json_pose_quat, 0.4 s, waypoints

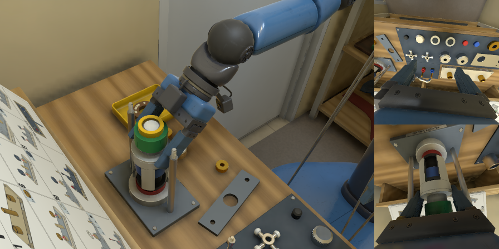R 688 -109 138, 71 7 -71, -10 100 0, 69. L 467 221 184, 28 0 -96, 0 100 0, 94. Base. Camera 916 297 703, -41 -54 -73, -84 54 6
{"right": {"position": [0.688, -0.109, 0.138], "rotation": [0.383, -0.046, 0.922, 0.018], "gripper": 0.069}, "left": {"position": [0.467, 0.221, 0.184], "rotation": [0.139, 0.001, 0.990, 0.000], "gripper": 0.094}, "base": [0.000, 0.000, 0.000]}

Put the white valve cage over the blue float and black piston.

{"right": {"position": [0.687, -0.109, 0.115], "rotation": [0.381, -0.046, 0.923, 0.018], "gripper": 0.058}, "base": [0.000, 0.001, -0.001]}
